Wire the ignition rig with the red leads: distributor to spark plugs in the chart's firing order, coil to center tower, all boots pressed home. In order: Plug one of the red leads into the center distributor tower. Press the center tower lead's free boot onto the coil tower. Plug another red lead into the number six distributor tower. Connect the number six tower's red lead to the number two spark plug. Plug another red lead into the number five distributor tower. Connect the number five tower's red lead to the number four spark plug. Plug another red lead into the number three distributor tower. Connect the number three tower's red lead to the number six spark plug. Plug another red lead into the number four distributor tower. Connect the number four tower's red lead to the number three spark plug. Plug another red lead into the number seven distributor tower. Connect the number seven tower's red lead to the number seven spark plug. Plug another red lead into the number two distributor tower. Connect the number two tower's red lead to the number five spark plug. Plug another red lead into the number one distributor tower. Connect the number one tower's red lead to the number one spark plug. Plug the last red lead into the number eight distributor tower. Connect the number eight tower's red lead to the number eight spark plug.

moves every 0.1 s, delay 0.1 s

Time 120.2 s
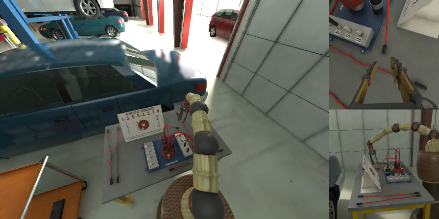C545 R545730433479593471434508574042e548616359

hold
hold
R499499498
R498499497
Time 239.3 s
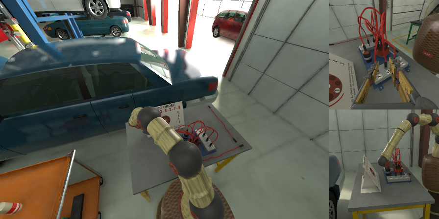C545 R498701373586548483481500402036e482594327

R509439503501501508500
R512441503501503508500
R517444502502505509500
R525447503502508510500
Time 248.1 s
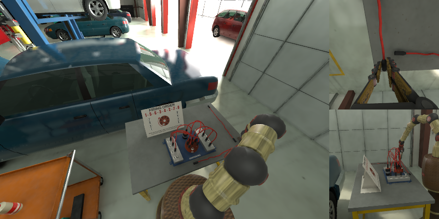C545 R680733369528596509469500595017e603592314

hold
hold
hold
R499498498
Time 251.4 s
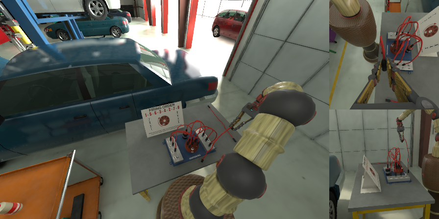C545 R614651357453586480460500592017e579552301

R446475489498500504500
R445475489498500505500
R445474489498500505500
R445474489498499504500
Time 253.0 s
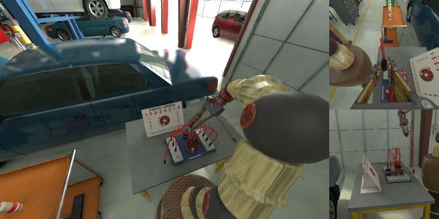C545 R538627342435572475464500593017e545533272

R483536483498510507500
R488542482498511507500
R493548481498512507500
R497551481499513507500
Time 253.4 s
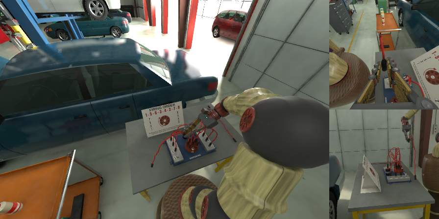C545 R530641336426564482476500597017e545535272

R502551481499514507500
R507549482499515507500
R513546483500516506500
R517543484500517506500
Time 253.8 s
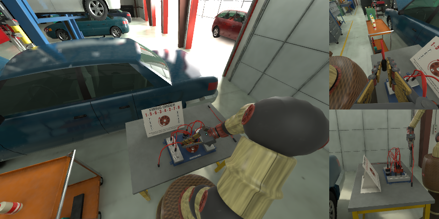C545 R531662329417555496496500600017e553541279

R522539485501518506500
R527536486501519506500
R531532489501520505500
R534530492501520504500
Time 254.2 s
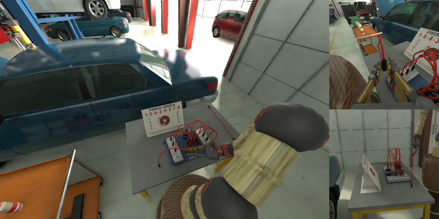C545 R539679323413546519521500598017e569550284

R534526498501520504500
R534523503502520504500
R532520510502520504500
R529519516502520503500
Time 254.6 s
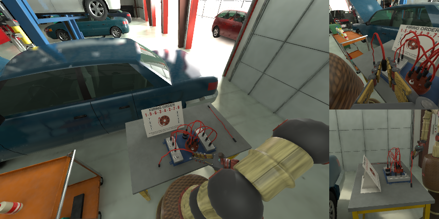C545 R552690322419539544548500588017e586561281

R523518521502519503500
R518518524503517502500
R512517526502515502500
R507515527502513501500
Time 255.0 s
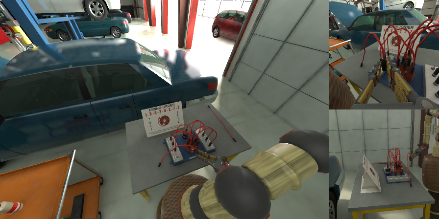C545 R562698330431533564568501573017e596572280

R502513528502511501500
R498512528502509501500
R496510526502507500500
R494508523501505500500
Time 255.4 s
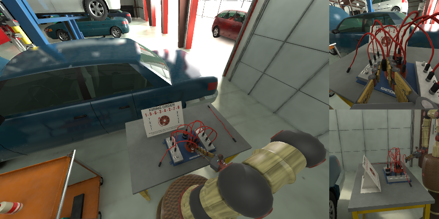C545 R564705341441530575578501562017e598580286

R494505519501504500500
R494503515
R495502510
R496501506501501500500
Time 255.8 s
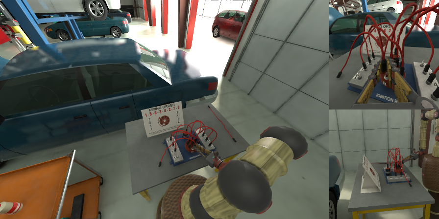C545 R562708349445530578582500558017e596584293

R498499503
hold
hold
hold
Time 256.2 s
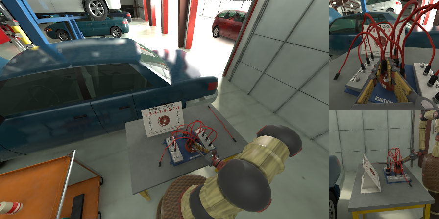C545 R561709351446529579582500557017e595584295

hold
hold
hold
hold
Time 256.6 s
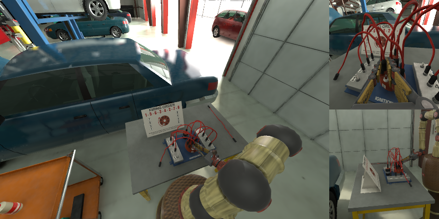C545 R561709351446529579582500557017e595584295

R501506499500500499500
R503513500499500498500
R503515500
R501511500
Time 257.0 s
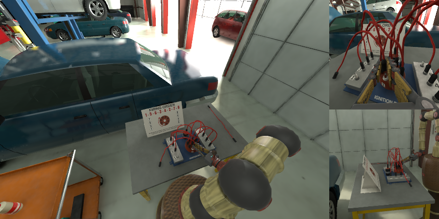C545 R562712352446530579582499557017e596587296

R499508499
R499507498
R499506498
R500505498
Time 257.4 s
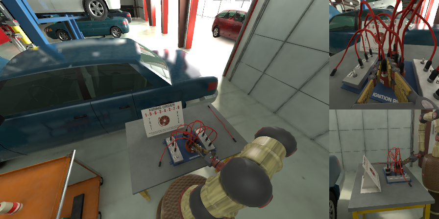C545 R562716352446531578582499557017e598591297

R499503499
R499502499500500499500
hold
hold
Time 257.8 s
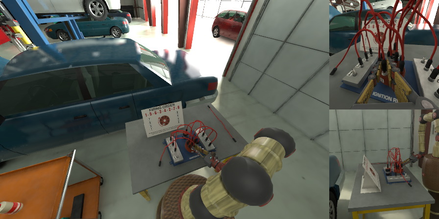C545 R562718352446530579582499557017e598592298

hold
hold
hold
R500501500
R500504500
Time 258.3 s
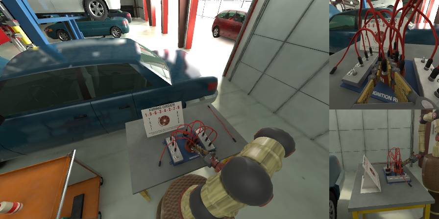C545 R562718352446531578582499557017e598592297

R500507500
R500507500
R499509500
R499509501
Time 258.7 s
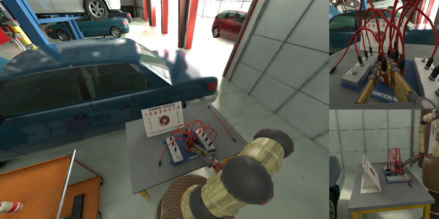C545 R562720352446530578582499557017e600595298

R499507501
hold
hold
hold
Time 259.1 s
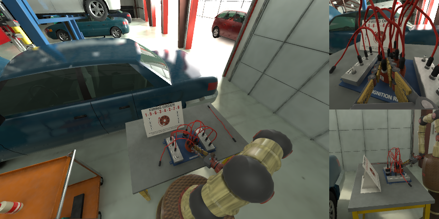C545 R562721352446529579582499557017e600597299

R499501500
R500498499
R500497498
hold
